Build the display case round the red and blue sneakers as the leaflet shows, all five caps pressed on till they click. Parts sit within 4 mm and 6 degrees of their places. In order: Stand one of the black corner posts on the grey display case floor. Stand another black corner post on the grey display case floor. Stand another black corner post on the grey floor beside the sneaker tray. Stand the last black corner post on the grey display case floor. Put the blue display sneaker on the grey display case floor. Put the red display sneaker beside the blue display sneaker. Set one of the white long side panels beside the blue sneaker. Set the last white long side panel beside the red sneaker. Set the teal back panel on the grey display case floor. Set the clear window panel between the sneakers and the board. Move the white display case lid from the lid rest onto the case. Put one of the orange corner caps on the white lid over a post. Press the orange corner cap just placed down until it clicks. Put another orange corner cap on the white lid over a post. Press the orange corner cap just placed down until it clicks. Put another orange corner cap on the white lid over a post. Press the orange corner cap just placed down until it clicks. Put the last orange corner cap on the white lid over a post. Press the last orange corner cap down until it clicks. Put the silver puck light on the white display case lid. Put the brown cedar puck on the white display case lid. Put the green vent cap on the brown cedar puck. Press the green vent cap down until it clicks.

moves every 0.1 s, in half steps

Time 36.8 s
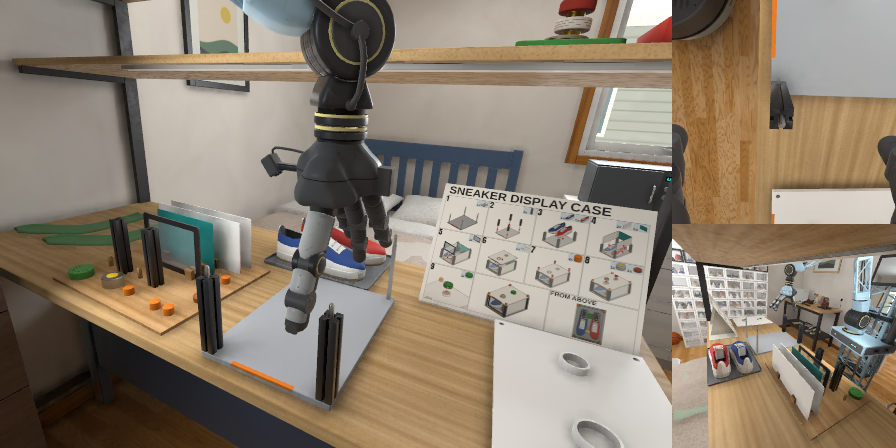C518 R501545351502600505544495590152t500407676i530624657m500591678r470623658e399429317

Re489540488
Re489540488
R500500500e491540489
Re491540489
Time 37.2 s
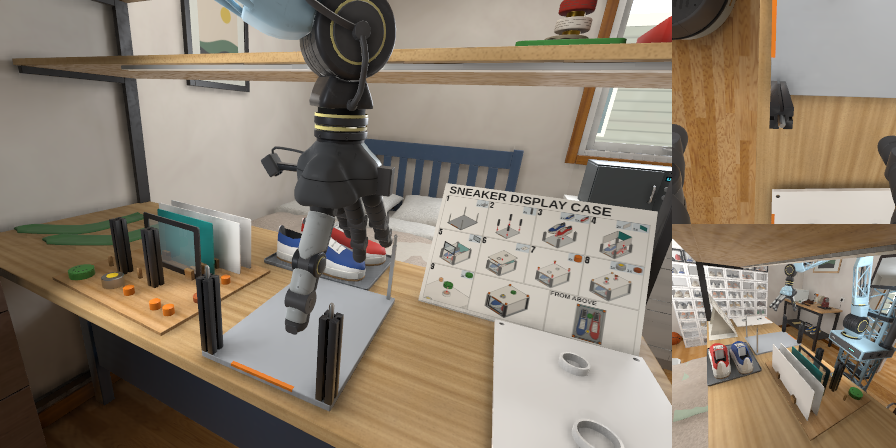C518 R501545351502600505544495590152t500407676i530624657m500591678r470623658e396437314

Re492540490
Re492540490
Re494534491
Re496528495
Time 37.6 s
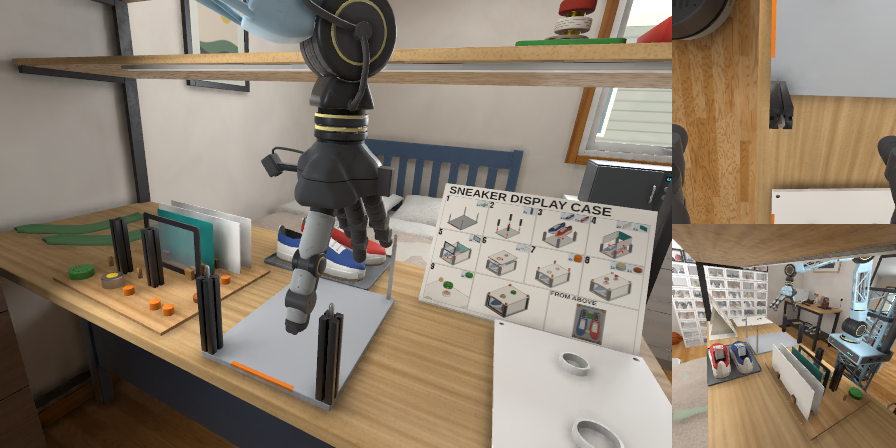C518 R501545351502600505544495590152t500407676i530624657m500591678r470623658e394445312

R500502500e498522496
Re498518499
R500502500
Re500510500
